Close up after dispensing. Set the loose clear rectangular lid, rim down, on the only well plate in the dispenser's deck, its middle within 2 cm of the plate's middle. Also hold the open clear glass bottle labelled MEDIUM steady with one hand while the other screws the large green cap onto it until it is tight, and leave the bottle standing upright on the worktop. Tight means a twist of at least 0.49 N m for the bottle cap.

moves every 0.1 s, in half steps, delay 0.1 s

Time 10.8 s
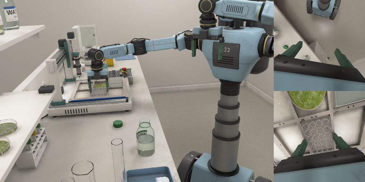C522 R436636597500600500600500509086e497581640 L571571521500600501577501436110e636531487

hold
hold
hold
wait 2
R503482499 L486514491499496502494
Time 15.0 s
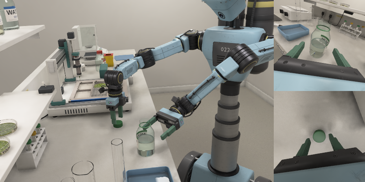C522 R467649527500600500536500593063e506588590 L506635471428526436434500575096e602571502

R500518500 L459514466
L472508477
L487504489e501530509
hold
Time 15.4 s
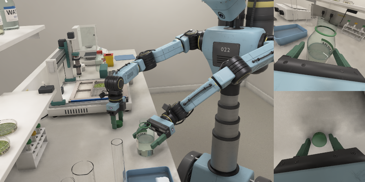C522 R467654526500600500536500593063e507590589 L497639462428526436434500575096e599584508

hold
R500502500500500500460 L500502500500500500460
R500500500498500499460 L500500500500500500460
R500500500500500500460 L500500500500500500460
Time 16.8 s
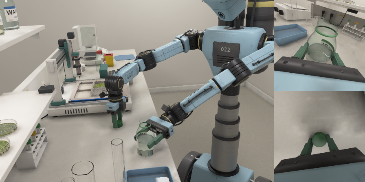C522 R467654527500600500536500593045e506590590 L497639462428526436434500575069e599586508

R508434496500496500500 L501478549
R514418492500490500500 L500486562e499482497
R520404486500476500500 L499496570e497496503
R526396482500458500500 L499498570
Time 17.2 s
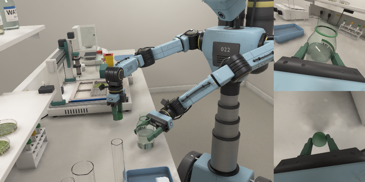C522 R469641525500600499533501594046e504585591 L497636472428527436434500575069e599581507

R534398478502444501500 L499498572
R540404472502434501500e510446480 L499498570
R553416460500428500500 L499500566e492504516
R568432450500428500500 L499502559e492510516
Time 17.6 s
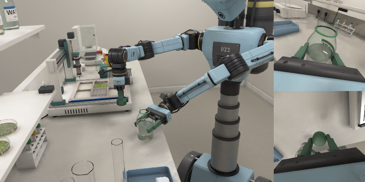C522 R475619520500600500494500600046e505574588 L497636488428527436434500575069e597580510

R579450444500430500500 L500510540
R582466441500438500500 L499516519
R577478443500454500500 L500512504
R562488453500470500500
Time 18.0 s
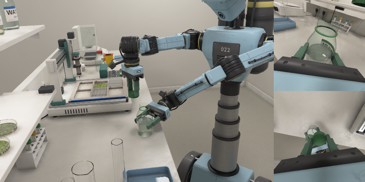C522 R491607508500600500445500583045e511567578 L497639497428527436434500575069e596583514

R539504470500484500500
R518518485500494500500 L499498502
R506518496500498500500
hold
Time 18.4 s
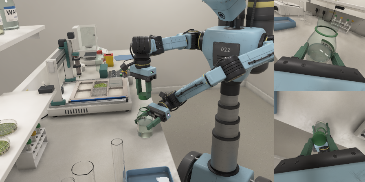C522 R500607500500600500433500574045e516567572 L497639497428527436434500575069e596583514

hold
hold
R497510507
R494520515
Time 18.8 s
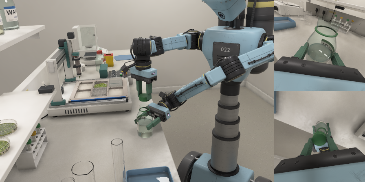C522 R501608500500600500433500574045e516567572 L497639497428527436434500575069e596583514

R495522513498500499500
R497518507 L502498501499500502500
R499516502
R500518500
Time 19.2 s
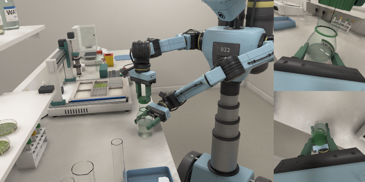C522 R500612503500600499432501574045e513571575 L497639497428526436434500575069e596583514

R500518500
R500514500
R500508500
hold
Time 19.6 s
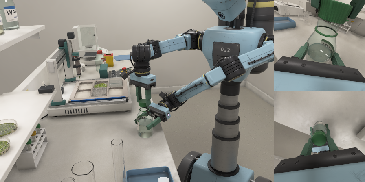C522 R500616503500600499433501574045e513572575 L497639497428526436434500575069e596583514

hold
R500500500
R502498501
R502500501
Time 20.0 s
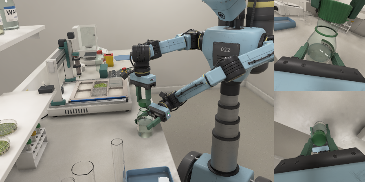C522 R500616503501600499433501574045e513573575 L497639497428526436434500575069e596583514

R501506503
hold
R500506500
hold
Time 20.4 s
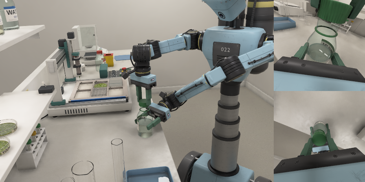C522 R500616503500600499433501574045e513573576 L497639497428526436434500575069e596583514

hold
R500504500
R498500499
hold
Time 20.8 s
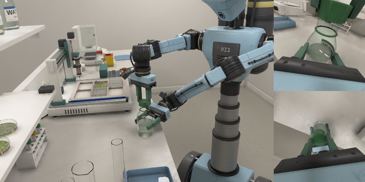C522 R500616503501600499433501574045e513573575 L497639497428526436434500575069e596583514

R502500501
hold
hold
R501500503
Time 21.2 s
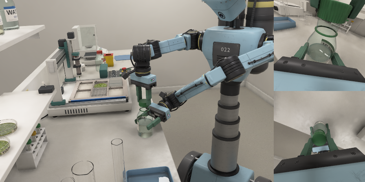C522 R500616503500600500433500574045e513573575 L497639497428526436434500575069e596583514

hold
R499500502
R497500501
hold
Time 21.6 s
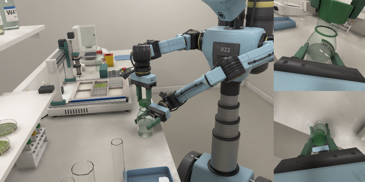C522 R500616503500600500433501574045e513573576 L497639497428526436434500575069e596583514

R498500499
R499500497
R501500496
R503504499
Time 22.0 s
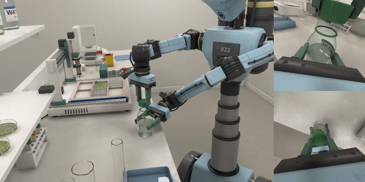C522 R500616503500600500432501574045e513573575 L497639497428526436434500575069e596583514

R502506501
hold
hold
R500504500
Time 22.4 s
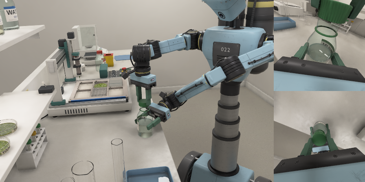C522 R500616503500600499433501574045e513573575 L497639497428526436434500575069e596583514

R500500500
R502500501
R504500500
hold
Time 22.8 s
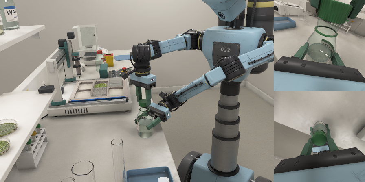C522 R500616503500600500432501574045e513573575 L497639497428526436434500575069e596583514

R504500501
R500500504
hold
R499500504
